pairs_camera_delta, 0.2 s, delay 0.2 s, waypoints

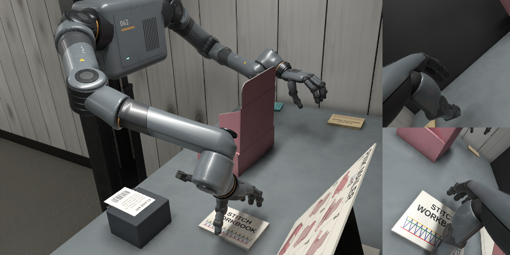R 106 220 899, 7 88 47, 61 -40 68, 96, tips 17 -22 117, 30 115 119, 6 116 120, -19 115 116. L 409 -90 1240, 40 91 3, -54 21 82, 62, tips 17 -8 123, 27 -86 125, 6 -86 124, -16 -86 121. Base. Camera 627, -8 -90 -43

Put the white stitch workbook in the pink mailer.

R: position x=-7 y=+6 z=+2 thumb thumb_x=+0 thumb_y=+1 thumb_z=+0 index index_x=+0 index_y=+0 index_z=+0 middle middle_x=+0 middle_y=+0 middle_z=+0 ring ring_x=+0 ring_y=+0 ring_z=+0 | L: position x=+0 y=+0 z=+0 rotation rx=-0.2 ry=+0.0 rz=+0.0 thumb thumb_x=+0 thumb_y=-1 thumb_z=+0 index index_x=+0 index_y=+1 index_z=+0 middle middle_x=+0 middle_y=+0 middle_z=+0 ring ring_x=+0 ring_y=+1 ring_z=+0 | base forward=+0 left=+0 turn_left=+0.0
